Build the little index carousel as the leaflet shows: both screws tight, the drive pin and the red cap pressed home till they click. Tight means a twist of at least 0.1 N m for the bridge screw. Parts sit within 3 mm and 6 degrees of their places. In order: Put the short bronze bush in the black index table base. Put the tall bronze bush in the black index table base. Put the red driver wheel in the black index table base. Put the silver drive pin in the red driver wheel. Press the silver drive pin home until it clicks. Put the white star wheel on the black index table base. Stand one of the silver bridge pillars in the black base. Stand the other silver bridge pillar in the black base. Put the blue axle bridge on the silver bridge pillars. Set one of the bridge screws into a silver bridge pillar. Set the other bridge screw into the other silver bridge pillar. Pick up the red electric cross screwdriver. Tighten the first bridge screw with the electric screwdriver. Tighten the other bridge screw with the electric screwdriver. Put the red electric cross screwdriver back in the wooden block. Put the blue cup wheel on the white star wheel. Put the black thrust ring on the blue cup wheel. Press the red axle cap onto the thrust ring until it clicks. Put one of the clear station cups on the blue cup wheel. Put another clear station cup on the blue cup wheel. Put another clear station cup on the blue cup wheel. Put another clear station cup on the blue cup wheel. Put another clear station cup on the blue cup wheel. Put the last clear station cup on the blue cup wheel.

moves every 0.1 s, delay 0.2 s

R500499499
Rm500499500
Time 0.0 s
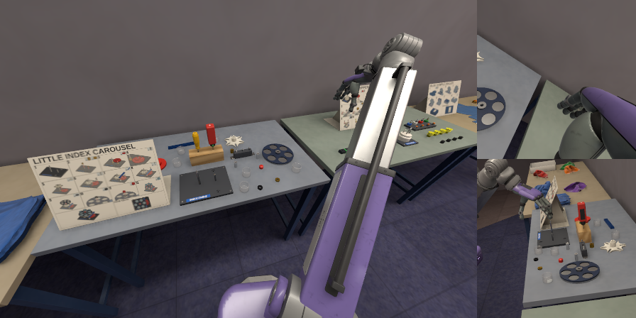C542 R613568415500600500492500600093t515490622i521603619m504605623r487605619l472601598e608531369

Ri498500500m500485501r500493502l500498501
Ri496500500m500461494r500464501l501481507
Ri495500500m501442477r501442485l504457503
Rm502448466r503439464l509439482
Rm502470470r504461461l509451468
Ri499500500r503483472l507474470
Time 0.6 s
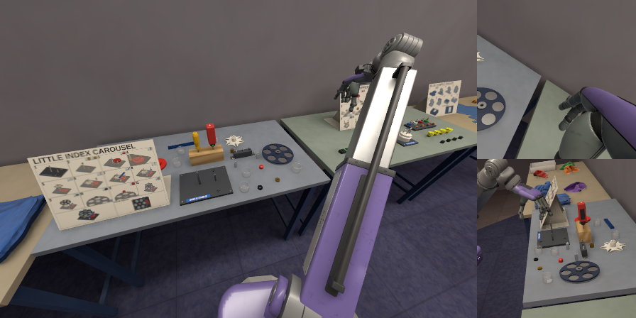C542 R613568415500600500492500600075t515490622i517603619m505556611r487559615l474571605e608531369

Rm501497493
Rr500499494
R498502498500499500500t500501500i500499500r500500498l501499498
R494507497500498500500i500499500r500500498l501500498
R488516494500496501500t500504500i500497501
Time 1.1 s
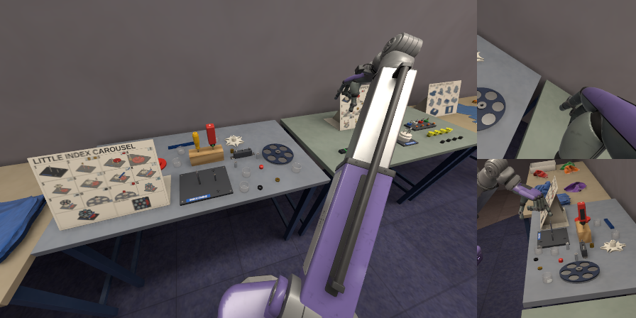C542 R613568415500600500492500600065t515490622i516603619m506536587r491532579l481533572e608531370

R481525490500493501500t500512502i500490503m500499499r500499498l501500498
R475533487500491501500
R472537486500490501500t500499500i500499500m499500500r500500499l501500500
R471539485500490501500t500497499m500501501
R470539485500490502500t500498499i500501500
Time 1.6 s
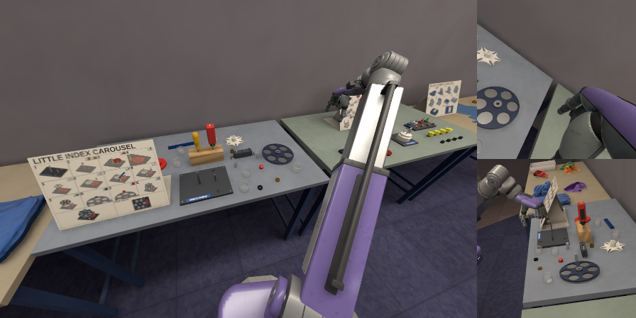C542 R605578412499600500483500598050t515500623i516595621m507536586r491531578l482532570e604541366

R470539485500490502500t500504499i499495501
R471539486500489502500t500502499i500495501
R471540485499489502500t500503500i500496501
R471539485499489501500t500504500i500496499
R471538486500490501500t500507496i500493493
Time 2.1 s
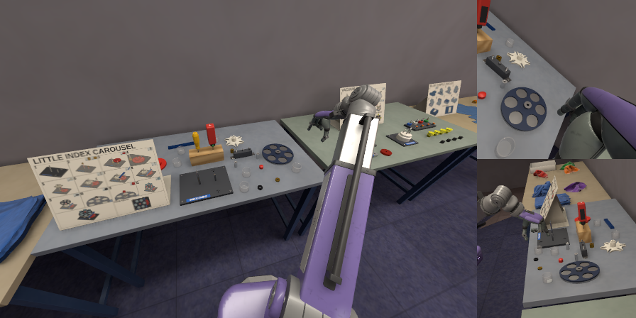C542 R588601403497600500463499593050t515500622i515592622m506537587r491531578l482532570e595561359

R471539486500490502500t500508494i499495496
R471540485499489502500t500512500i501487499m500499498r500499498l501500499
R471539485499489501500t500497502i500500498m499500500r500500501l500500501
R471539485499490501500t500499497i500499493r500500501
R471539486499490502500t500503488m500500501r500500501
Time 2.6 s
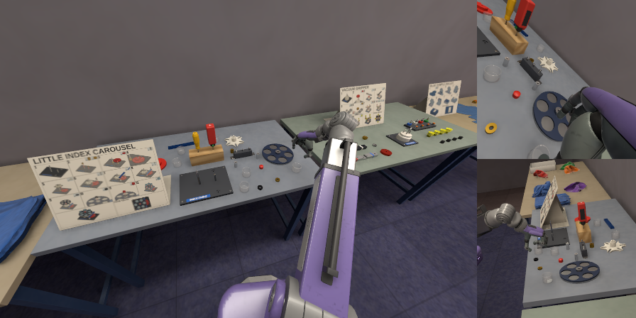C542 R573622396495600498446499584032t515511619i515581619m506536586r491531577l482532570e585579354

R471539486499489502500t500510486i500498491
R471539486499489501500t501510490i501496493
R475539487500491501500t501505496i501496495
R481539490500493501500t501503498i501495498
R488532494500496501500t501504498i501496499
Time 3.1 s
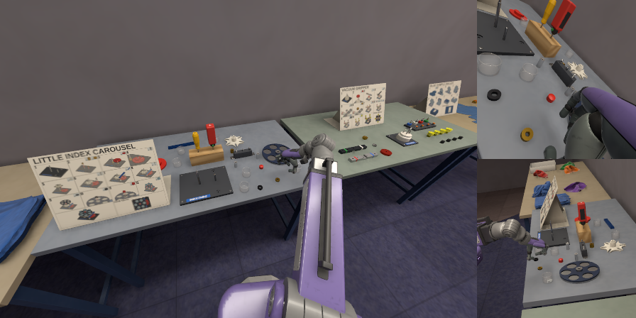C542 R557643389494600495431499572025t516518607i516580607m506536587r491531579l481532571e576597350

R495523497
R499512499t500502499i500497499
R500505500t500507498i501491497m500499498r500500497l501500498
Rt500501500i500498500m500501500r500500499l501500500
Rt500504499i500497499m500500499l501500500
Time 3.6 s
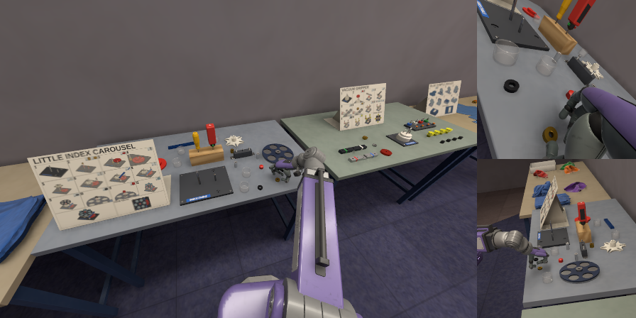C542 R553656386493600495428498569018t517522605i517575605m506536587r491531579l481532571e572610349

Rt500497500i500502501m500501501
Ri500501501
hold
R501499499
hold
hold
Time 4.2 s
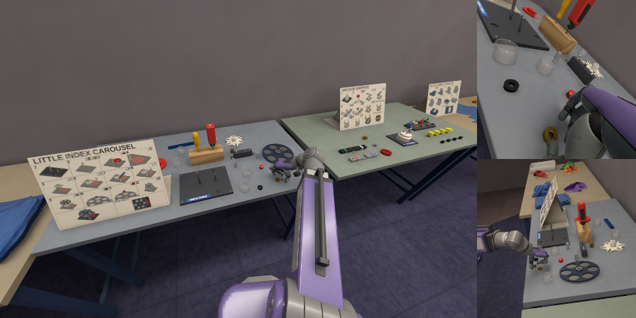C542 R553656387493600495428498569016t517523604i517573605m506537587r492531578l482532570e572610349

hold
R500504500
R500509501499499500500t500501500i500498500
R500511501t500504500i500496499m500499499r500500499
R500510501t500501500i500499500m500499500r499500500
R500507500t500504499i500495498m500500499r500500499
Rt500499500i500501500m500501501r499500500
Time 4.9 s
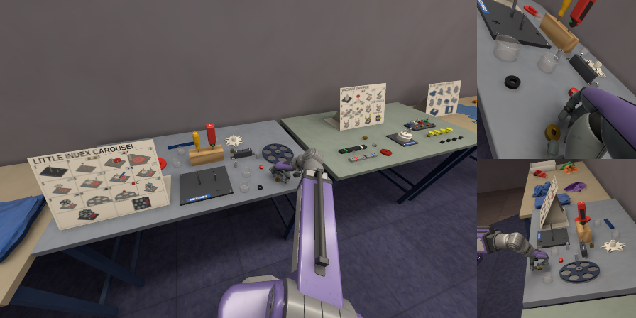C542 R553659387493600494427499568014t517524604i517571605m506536586r492531578l482532570e572612350

Rr501500500
Rm500500501r500500501
Rr500500499
Rt500503500i500497500r499500500
Rt500505500i500496500
Ri500496500
Ri501496500
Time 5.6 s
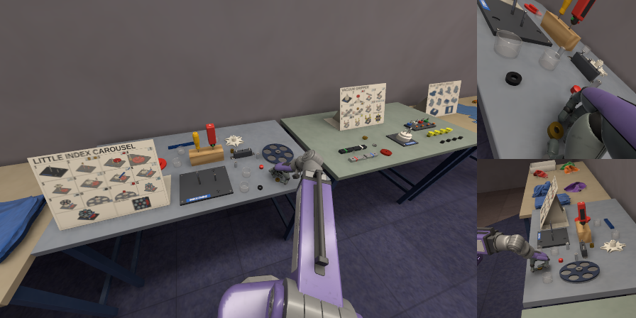C542 R553661387493600494427499568013t517525604i517570605m506536587r491531578l482532570e572614350

Rt501502500i501496500r500500499
Ri501495499
R500500499t500499499i500499499
R500502499t500502498i500497498m500499497r501499496l501500498
R500503499m500498496l502499496
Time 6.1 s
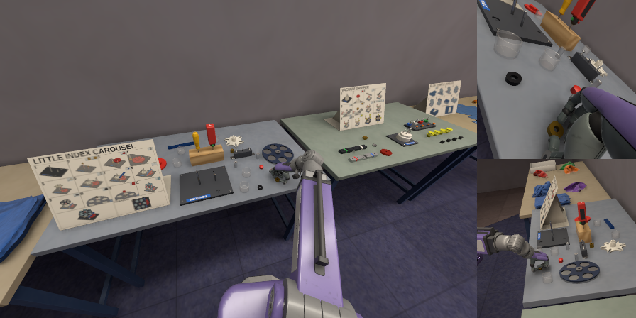C542 R553661387493600494427499568006t517529604i518565605m506536587r491531578l482532570e572614350

R500504499t500504499i500496499m500498496r500499496
Rm500498496r500499496l501499496
R500503500t500502500m500498496r500499496l501499496
Rm500499496r500499496l501499496
Rm500499496r500499496l501500497
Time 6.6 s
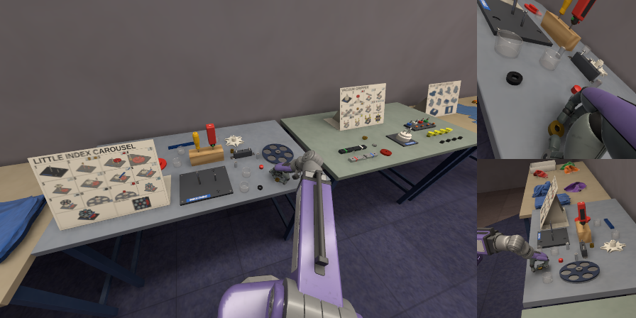C542 R553662387493600494427498568004t517530603i518565604m507534582r492530574l483531566e572614350

Rm500499496r500499496
hold
Rm500500497r500500496l500501498
R500499500
R500495500
R499490500t500502499m500500498r500500497
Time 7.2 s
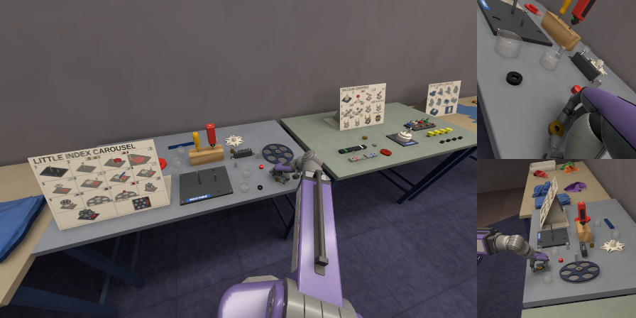C542 R553661387493600494427499568003t517530603i518565604m507532576r492529569l483530560e572614350

R491479499
R480471498500499500500
R465475498501497500500
R454483498501496500500
R447488497500496501500
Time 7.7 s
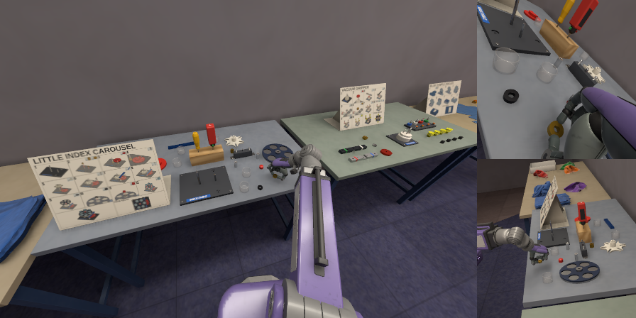C542 R549654387493600494427499568003t518530604i518565605m507532573r492529566l483531559e569608349

R446490497500496501500
R446490498500496501500
R446490498500496501500
R447490497500496501500
R446490497500496501500
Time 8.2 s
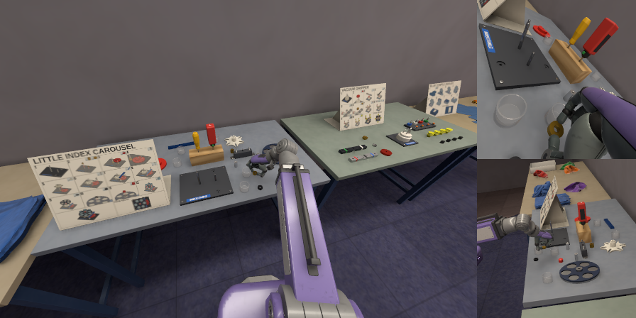C542 R520646385494600494422499562003t518530604i518565605m507532573r492529566l483531558e548602349

R446490498501496501500
R447490498501496501500
R447490498500496501500
R448491498500497501500
R453499498500497501500
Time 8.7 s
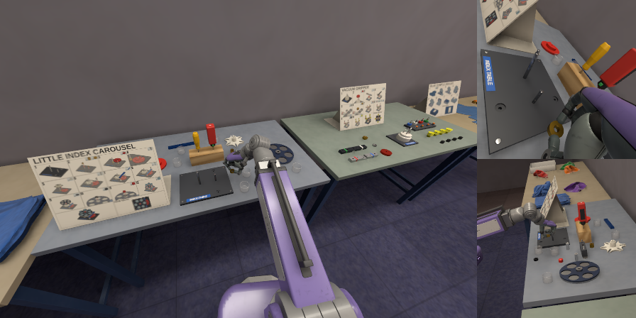C542 R492642384495600494417499556003t518530604i518565605m507532573r492529566l483531558e526598350

R461507498500497501500
R477513499
R492513499
R500509500
hold
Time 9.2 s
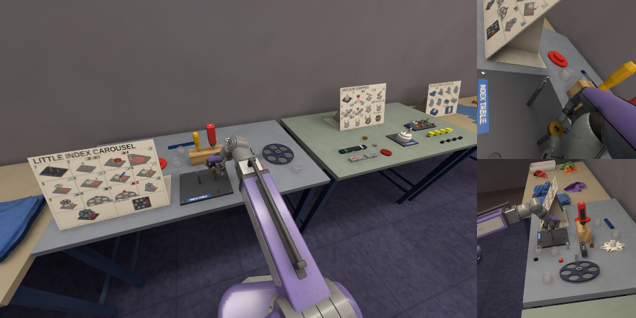C542 R471647385495600493415499553003t518530604i518565605m507532573r492529566l483531558e508602353

R501500500
hold
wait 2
R502499500499500500500
R503499500498500499500
R503501500497500499500
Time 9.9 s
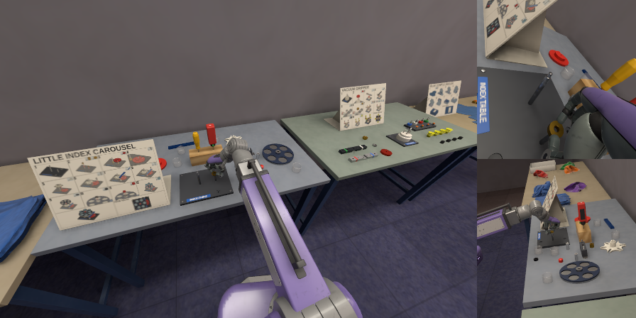C542 R472646383494600493415499552003t518530604i518565605m507532573r492529566l483531558e509601352

R502503500
R501503500
R501502500
hold
hold
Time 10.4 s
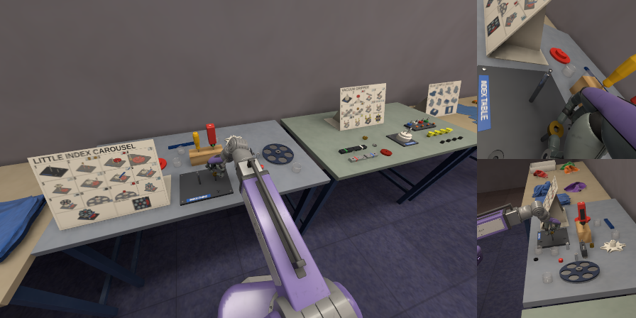C542 R473647384495599490415501552003t518530604i518565605m507532573r492529566l483531558e509602354

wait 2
R501504499t499503498
R501510499
R501517499
R501521500
R501520500
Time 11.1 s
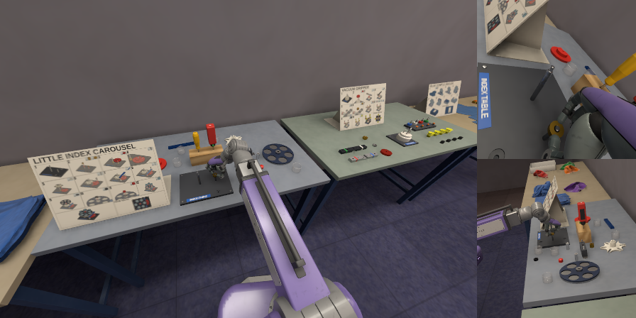C542 R473649383495599490415501552003t517530604i518565605m507532573r492529566l483531558e509604354

R501514499
R501506499500500500500
hold
hold
hold
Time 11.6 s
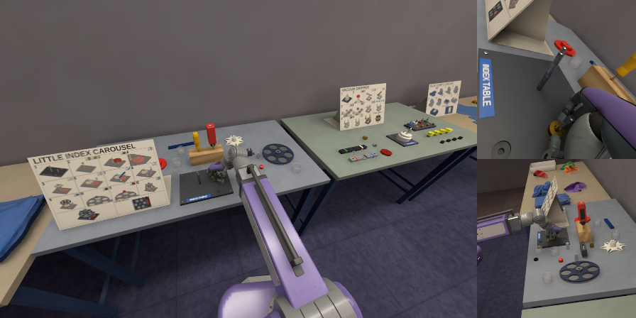C542 R473658383495599490415501552003t517530604i518565605m507532573r492529566l483531558e509610353

hold
R501500500t500501499i501498499r500500499
Rt500501500i500501500r500500501
Rt500499500r499500500
Rr500500499
Rt500498500i500501500r500500499
Rt500498500
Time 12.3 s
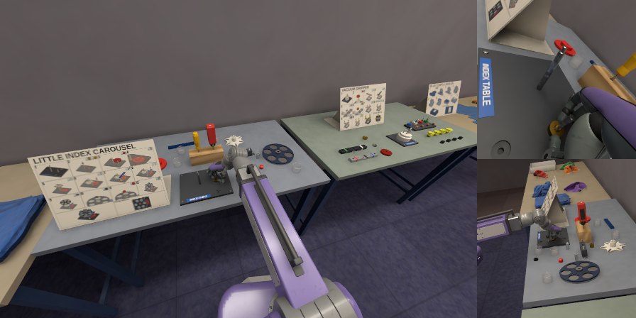C542 R473658384495599490415501552004t517530604i518566605m507532573r492529567l483531559e509611354

R501496499t499494500i499505500m500500501r500500501
R501491499t500494500i499507500m500501507r500500503l500500506
R501483499t500496500i499505500m500502509r499501505l499501505
R500478500m500503509r499501506l500501508
R500480500m499503507r499502505l500501505
R501486500r500501503
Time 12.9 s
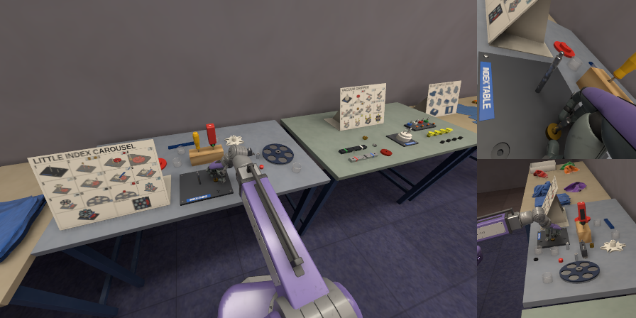C542 R473655383495599490415501552015t517523604i517573605m507533579r492529570l482531562e509608353

Ri500499500r500501503l500501502
Rm500501502l500501502
R501499499r500500502
Rl500500503
hold
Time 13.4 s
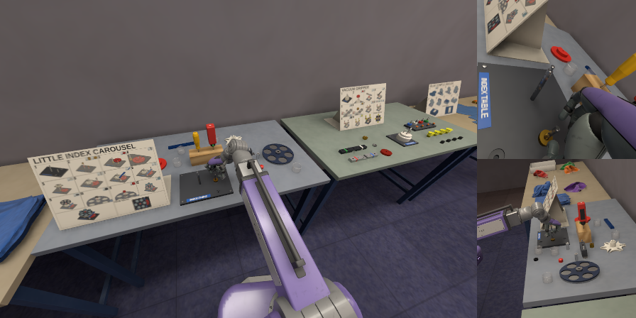C542 R473649384495599490415501552016t517523604i517572605m506536586r491531577l482533568e509603354

Rl500500501
Rl500500501
Rt501498503i500504505m500502503
Rt501490511i499514512m499512519
Rt501479516i503524514m498532533
Rt498473514i505524509m500552532
Rt498477507i505516502m501556518
Rt500487502i505507499m501536504
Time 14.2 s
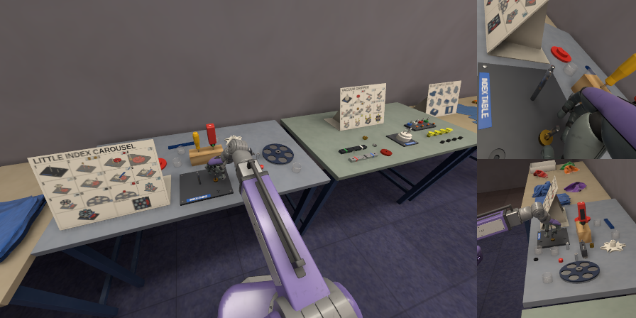C542 R473649383495599490415501552038t518514615i517586617m505548605r491531578l482532570e509603354

Rt501494500i503503499m501520499
hold
Rt498501500i500499500m500501500
hold
R501497500t498502500
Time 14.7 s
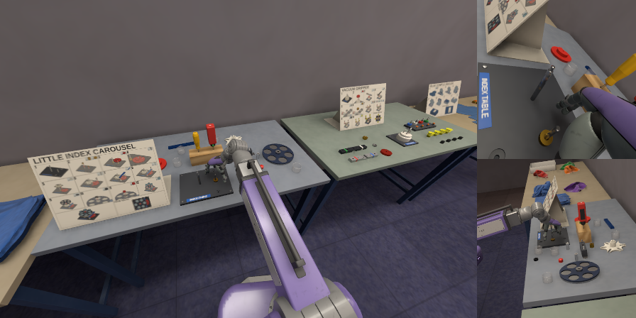C542 R473649383495599490415501552093t517491622i524603619m506604623r491531578l482532570e509603354

R501489500t499502500i500501500
R503482501t500507501i500499500m500497500r500500497l501500498
R507476506499500500500t500503500r500501500l501500500
R512474512t500504500i500497501m500495500r500500501
R518478519499500501500t500503499m500495500r500500501l500500502
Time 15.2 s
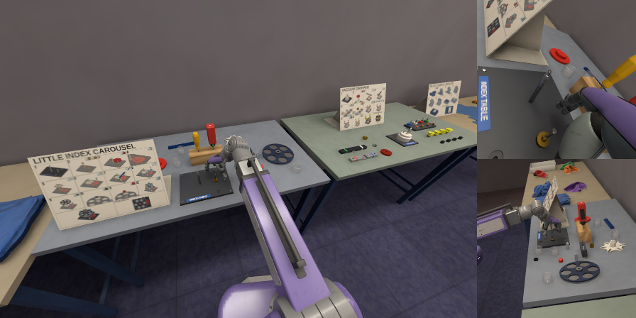C542 R473645384495599490415501552093t515494622i523602620m506602623r491531578l482532570e509600354

R523486524498500502500t500504500i500495502m500495500
R528493529t500504500i500493502m500495500
R530498533498500501500t500503500i500502499m500498500r500500499
R529499535498500502500t500509500i500501500m500495500r500499496l501500497
R525499537498500502500t500501500i500498501m500498500r500500499l500501500
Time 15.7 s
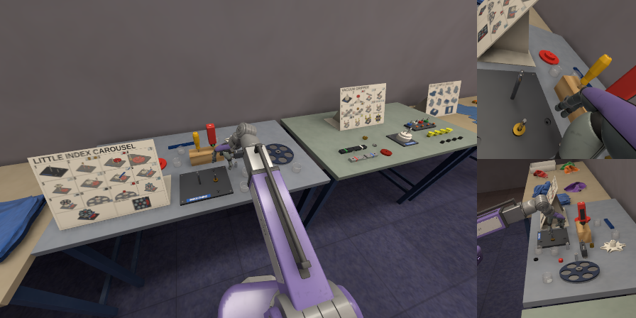C542 R482636394494599487415501552080t515500622i523596621m506595623r492531579l482532571e517593365

R520499538498500502500t499503500i500493502m500495500
R515500540498500501500t499502500i500491502m501495500
R509499542498500501500i500491501
R505499543498501502500t500504500i500495501m500495500l501500501
R500499544499501502500t500506500i500496500m500495500
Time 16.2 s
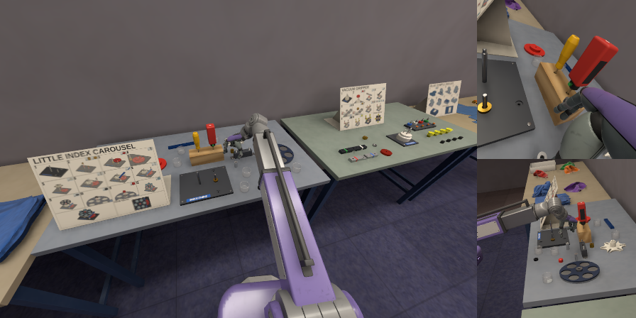C542 R493636414491598483414501552070t515505622i523591622m506589623r492531578l481533570e527593386

R497500543499500502500t500509500i500496500m500495500
R496503540499500501500t500508500i500494500m500495500
R496508535499500501500t500507500i500496500m500495500
R497516526t500505500i500497500m500495500
R498523518500500501500t500504500i500498500m500495500
